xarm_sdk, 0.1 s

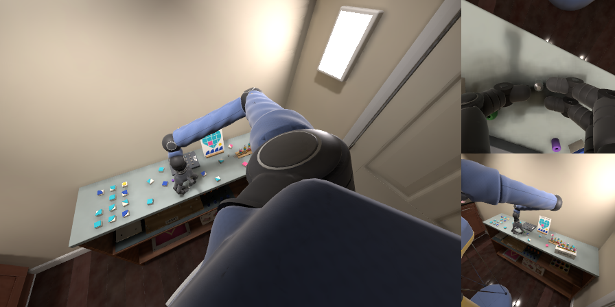R 582 -362 5, -1 0 -100, 20 98 -1, 19, tips 0 -21 158, 15 20 160, -15 20 160. Base. Head -58 48. Camera 98 -76 879, 35 -57 -75, -85 -52 0
arm.set_servo_cartesian([581.7, -362.4, 4.5, -179.7, -0.4, 168.3])
arm.set_gripper_position(107)
arm.move_thumb(0.0, -21.5, 158.2)
arm.move_index(15.2, 20.3, 160.2)
arm.move_middle(-15.2, 20.1, 160.0)
base.move(0.0, 0.0, 0.0)
head.move(-58.5, 48.0)

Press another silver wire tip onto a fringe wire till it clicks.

arm.set_servo_cartesian([581.6, -362.2, 4.9, -179.7, -0.3, 168.5])
arm.set_gripper_position(104)
arm.move_thumb(0.0, -21.8, 158.3)
arm.move_index(15.2, 20.7, 160.6)
arm.move_middle(-15.2, 19.5, 160.1)
